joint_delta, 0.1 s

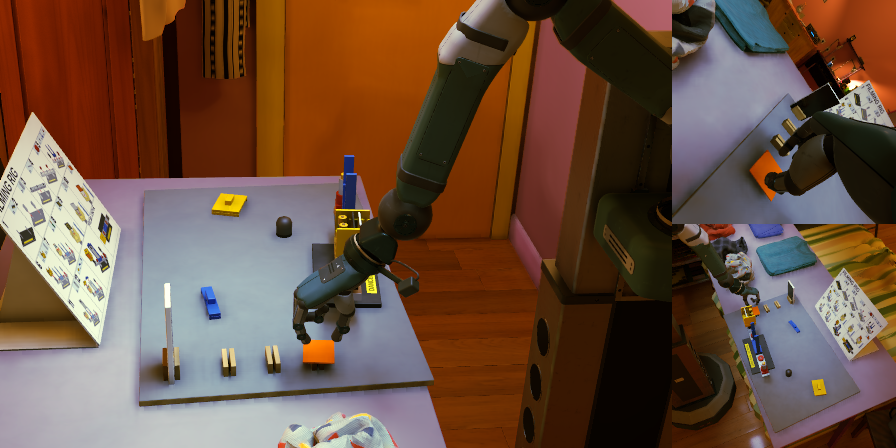R joints 99 45 118 -21 -17, -16 -509 72, -17 1 -98, 7 -100 -2, 18, tips 15 23 125, 15 69 126, 6 43 74. Torso joints 715. Base. Camera 1181 -638 885, -88 11 -46, 10 99 4

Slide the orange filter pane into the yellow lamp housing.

R490494498523357488t500509500i500493500m500500500 B500500500
